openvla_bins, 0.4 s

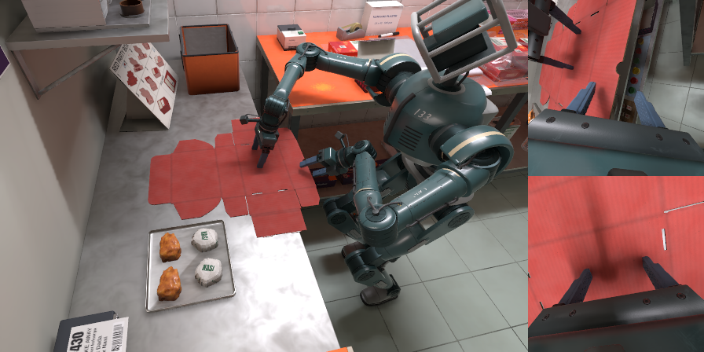R -23 -74 1157, -28 71 64, -20 -70 69, 90. L 164 -25 1136, -74 24 63, 67 40 63, 70. Base. Camera 1588, 3 -70 -71

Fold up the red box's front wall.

128 128 128 128 128 128 208 106 135 117 128 131 131 155 128 128 128
